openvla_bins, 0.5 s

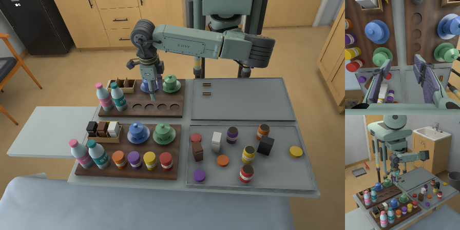R -67 -94 902, 10 65 76, 17 -76 63, 56. Base. Camera 804, -10 -65 -76

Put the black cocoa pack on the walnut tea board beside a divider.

213 158 102 121 83 78 119 128 128 128
